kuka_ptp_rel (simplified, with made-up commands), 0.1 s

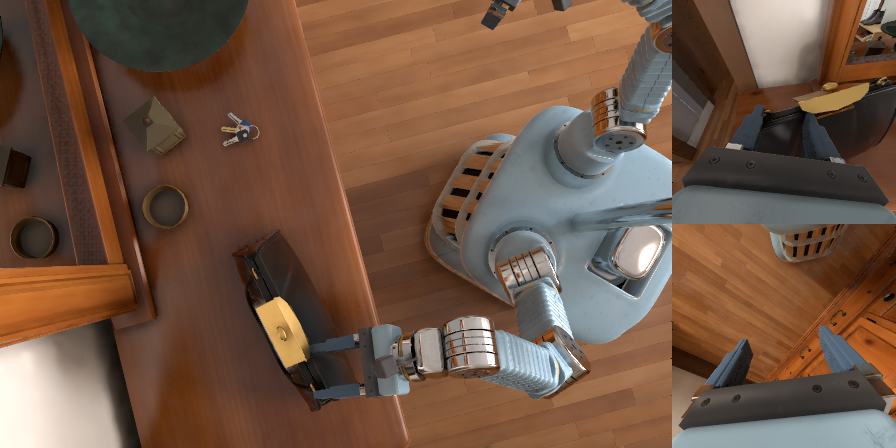R joints -22 9 2 71 -20 108 19, 424 -202 914, 0 0 -100, 0 100 0, 94. L joints -35 -11 -18 56 113 -77 8, 385 533 1158, 67 63 -39, 58 -77 -26, 55. Torso joints 246. Camera 453 378 2125, 2 -4 -100, -86 -50 0

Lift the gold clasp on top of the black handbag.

L: PTP_REL {A1 0.17, A2 0.15, A3 0.61, A4 0.24, A5 -1.77, A6 0.76, A7 -1.10}
